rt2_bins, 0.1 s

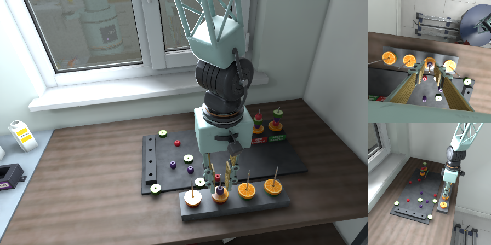R 638 -280 100, 0 0 -100, -53 85 0, 33. Base. Camera 218 -412 659, 69 38 -61, 43 -90 -7

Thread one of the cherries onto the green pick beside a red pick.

0 139 133 130 128 128 132 207 128 128 128
